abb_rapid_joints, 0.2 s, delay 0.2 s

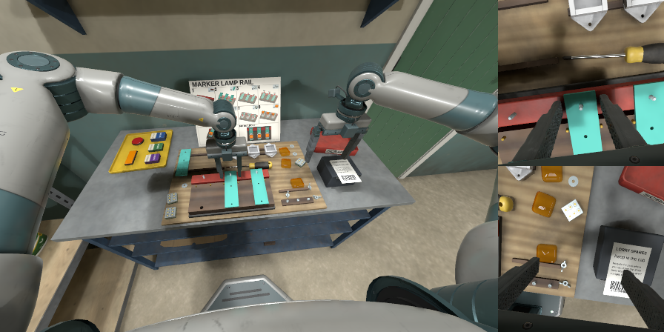R joints 89 61 -82 119 93 -96 59, 515 -331 150, 0 0 -100, 0 -100 0, 128. L joints 101 16 -112 105 -85 69 -94, 545 18 61, 0 0 -100, 0 -100 0, 59. Torso joints 636. Base. Camera 133 -10 578, 65 -7 -76, -11 -99 0
T_ROB_R: MoveAbsJ [89.0,61.0,-82.0,119.3,92.8,-96.2,58.6], vmax, fine, tool0;
T_ROB_R: g_MoveTo 128.0;
T_ROB_L: MoveAbsJ [101.0,16.4,-112.0,105.1,-84.6,69.2,-94.2], vmax, fine, tool0;
T_ROB_L: g_MoveTo 58.8;
Set_torso [635.8];
Set_base [0.0,0.0,0.0];

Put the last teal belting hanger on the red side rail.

T_ROB_L: MoveAbsJ [103.2,17.2,-110.3,105.2,-81.9,71.2,-95.5], vmax, fine, tool0;
Set_base [0.0,0.2,0.0];
